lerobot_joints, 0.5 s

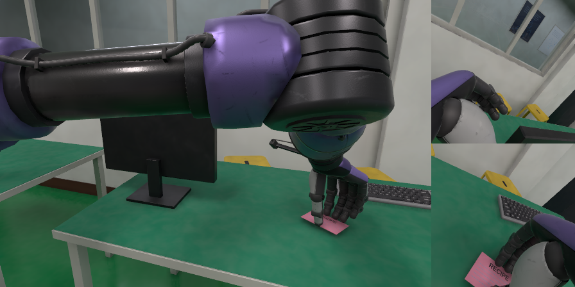R joints -46 101 29 87 -112 39 -128, 737 -916 781, 0 0 -100, 86 -50 0, 45, tips 26 42 219, 37 113 220, 7 114 220, -22 106 213, -48 110 191. L joints 55 32 -40 124 48 -59 95, 723 -21 1129, 2 -92 -39, -100 -2 0, 90, tips 26 -24 218, 37 -140 219, 7 -140 219, -22 -142 213, -48 -145 191. Torso joints 376. Camera -140 -836 1264, 91 31 -29, 32 -95 0
{"right_j1.pos": -46.1, "right_j2.pos": 100.8, "right_j3.pos": 28.8, "right_j4.pos": 86.7, "right_j5.pos": -112.5, "right_j6.pos": 38.8, "right_j7.pos": -128.1, "right_grip.pos": 27, "right_thumb_x.pos": 25.9, "right_thumb_y.pos": 42.2, "right_thumb_z.pos": 218.7, "right_index_x.pos": 36.7, "right_index_y.pos": 112.9, "right_index_z.pos": 219.9, "right_middle_x.pos": 6.9, "right_middle_y.pos": 114.4, "right_middle_z.pos": 220.4, "right_ring_x.pos": -21.7, "right_ring_y.pos": 106.0, "right_ring_z.pos": 213.1, "right_little_x.pos": -47.7, "right_little_y.pos": 109.5, "right_little_z.pos": 191.3, "left_j1.pos": 55.4, "left_j2.pos": 32.3, "left_j3.pos": -40.1, "left_j4.pos": 124.1, "left_j5.pos": 48.1, "left_j6.pos": -58.7, "left_j7.pos": 95.1, "left_grip.pos": 53, "left_thumb_x.pos": 26.4, "left_thumb_y.pos": -24.1, "left_thumb_z.pos": 217.7, "left_index_x.pos": 36.6, "left_index_y.pos": -139.7, "left_index_z.pos": 219.4, "left_middle_x.pos": 7.2, "left_middle_y.pos": -140.1, "left_middle_z.pos": 219.0, "left_ring_x.pos": -21.7, "left_ring_y.pos": -141.6, "left_ring_z.pos": 212.7, "left_little_x.pos": -48.0, "left_little_y.pos": -144.8, "left_little_z.pos": 191.1, "t1.pos": 376.5}

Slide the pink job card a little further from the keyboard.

{"right_j1.pos": -45.4, "right_j2.pos": 99.5, "right_j3.pos": 28.2, "right_j4.pos": 84.7, "right_j5.pos": -110.1, "right_j6.pos": 37.8, "right_j7.pos": -132.3, "right_grip.pos": 18, "right_thumb_x.pos": 26.4, "right_thumb_y.pos": 55.2, "right_thumb_z.pos": 216.5, "right_index_x.pos": 36.6, "right_index_y.pos": 107.8, "right_index_z.pos": 218.6, "right_middle_x.pos": 7.0, "right_middle_y.pos": 109.2, "right_middle_z.pos": 219.2, "right_ring_x.pos": -21.8, "right_ring_y.pos": 106.4, "right_ring_z.pos": 213.2, "right_little_x.pos": -47.7, "right_little_y.pos": 109.4, "right_little_z.pos": 191.3, "left_j1.pos": 55.4, "left_j2.pos": 32.3, "left_j3.pos": -40.1, "left_j4.pos": 124.1, "left_j5.pos": 48.1, "left_j6.pos": -58.8, "left_j7.pos": 95.1, "left_grip.pos": 53, "left_thumb_x.pos": 26.7, "left_thumb_y.pos": -24.2, "left_thumb_z.pos": 217.7, "left_index_x.pos": 36.5, "left_index_y.pos": -139.5, "left_index_z.pos": 219.5, "left_middle_x.pos": 7.2, "left_middle_y.pos": -140.6, "left_middle_z.pos": 219.3, "left_ring_x.pos": -21.7, "left_ring_y.pos": -141.3, "left_ring_z.pos": 212.7, "left_little_x.pos": -48.0, "left_little_y.pos": -144.6, "left_little_z.pos": 191.2, "t1.pos": 376.4}
